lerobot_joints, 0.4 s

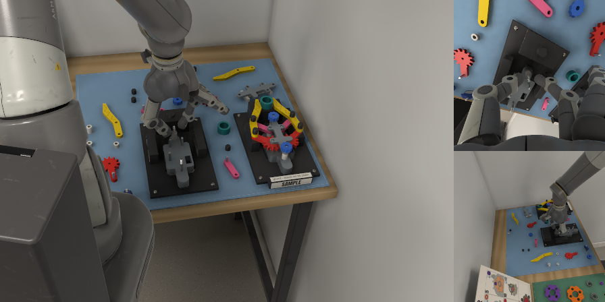R joints -33 29 -45 128 25 39 -1, 483 -61 873, 4 -4 -100, 68 -73 6, 20, tips 0 -23 175, 30 116 164, 0 21 178, -30 118 163. Torso joints 734. Base. Camera -353 -259 1658, 70 6 -71, 14 -99 5
{"j1.pos": -33.1, "j2.pos": 28.7, "j3.pos": -45.5, "j4.pos": 127.7, "j5.pos": 25.0, "j6.pos": 38.7, "j7.pos": -1.2, "grip.pos": 13, "thumb_x.pos": 0.0, "thumb_y.pos": -22.7, "thumb_z.pos": 175.4, "index_x.pos": 30.3, "index_y.pos": 115.6, "index_z.pos": 164.2, "middle_x.pos": 0.0, "middle_y.pos": 20.5, "middle_z.pos": 178.0, "ring_x.pos": -30.3, "ring_y.pos": 118.1, "ring_z.pos": 162.6, "t1.pos": 734.2, "forward.pos": 0.0, "left.pos": 0.0, "turn_left.pos": 0.0}

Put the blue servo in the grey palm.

{"j1.pos": -36.1, "j2.pos": 26.1, "j3.pos": -48.8, "j4.pos": 127.3, "j5.pos": 20.1, "j6.pos": 42.0, "j7.pos": 1.2, "grip.pos": 13, "thumb_x.pos": 0.0, "thumb_y.pos": -22.2, "thumb_z.pos": 175.3, "index_x.pos": 30.3, "index_y.pos": 124.6, "index_z.pos": 157.2, "middle_x.pos": 0.0, "middle_y.pos": 20.7, "middle_z.pos": 178.0, "ring_x.pos": -30.3, "ring_y.pos": 124.5, "ring_z.pos": 156.9, "t1.pos": 734.1, "forward.pos": 0.0, "left.pos": 0.0, "turn_left.pos": 0.0}
